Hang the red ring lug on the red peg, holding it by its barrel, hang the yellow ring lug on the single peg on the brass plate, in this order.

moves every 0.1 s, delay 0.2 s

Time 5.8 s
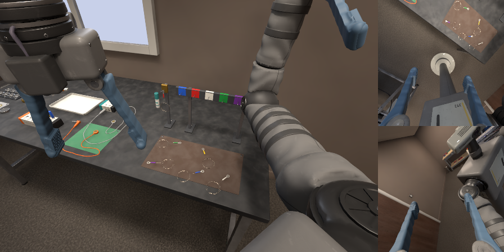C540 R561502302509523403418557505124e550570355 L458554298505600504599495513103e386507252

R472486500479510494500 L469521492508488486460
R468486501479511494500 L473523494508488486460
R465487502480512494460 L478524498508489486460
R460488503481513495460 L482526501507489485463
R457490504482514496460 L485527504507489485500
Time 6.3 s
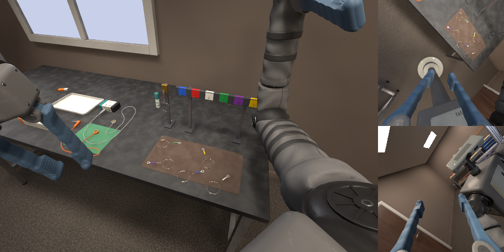C540 R549496302496493400424564499079e561583351 L445563295523595520592472528021e365525236

R454492506482516497464 L489528507506489484500
R451494507483517498500 L493529510506489484500
R450496509484518499500 L498531513506490483500
R449498511486519499500 L502532516506490483500
R449500513486520499500 L506533518505490483500
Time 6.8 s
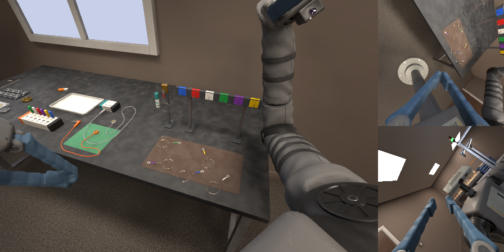C540 R529493304473469409426567499027e567592346 L441575299540585534577449538000e356545223

R449501515487521499500 L510534521505490483500
R450503517488521499500 L514536524505491482500
R450504519489522499500 L517537527505491482500
R451506521490522499500 L521538530504492482500
R452507524490522499500 L524538532504493483500
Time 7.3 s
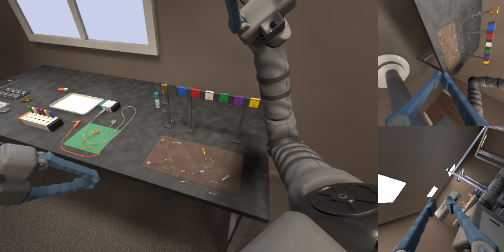C540 R509493310451455426427569506027e572598342 L445589307554572545558430542000e355561219

R453510526490522498500 L523534529503494485500
R453512528491523497500 L521527524503495487500
R454515531492523497500 L516519518502496491500
R458516531493522496500 L511513513502497494500
R471513523494515497500 L506507507
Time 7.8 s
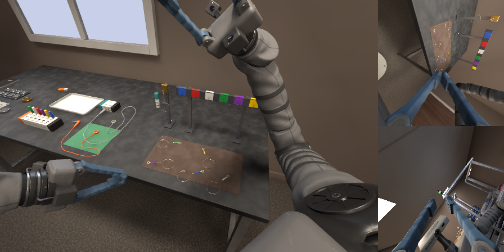C540 R487498322428447455434572521027e579601337 L455604319564555553535417543000e359583222

R485507512
R495503504499503499500
R499501501
hold
R498501502500501499500
